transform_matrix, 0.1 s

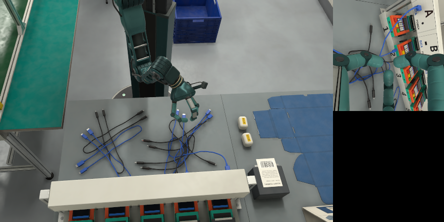R 353 373 171, 59 57 -57, 81 -39 44, 21, tips 0 -19 137, 16 9 136, -16 9 137. Base. Camera 887 429 1086, -50 -15 -85, -35 94 4
matrix: -0.028 0.810 0.586 0.353 0.719 -0.391 0.575 0.373 0.695 0.437 -0.571 0.171; gripper: 0.021; thumb: 0.000 -0.019 0.137; index: 0.016 0.009 0.136; middle: -0.016 0.009 0.137
base: 0.000 0.000 0.000

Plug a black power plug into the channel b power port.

matrix: -0.149 0.855 0.496 0.322 0.733 -0.242 0.636 0.400 0.664 0.458 -0.591 0.153; index: 0.016 0.010 0.136; middle: -0.016 0.009 0.136
